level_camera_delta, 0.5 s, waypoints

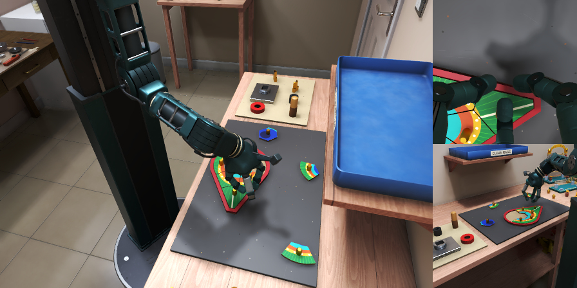R 51 655 556, 19 98 -7, -78 11 -61, 21, tips 0 -19 152, 16 9 153, -16 9 152. Base. Camera 723, -4 66 75, 100 6 0

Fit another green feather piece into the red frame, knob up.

R574500382504569489500t500500500i500500500m500500500
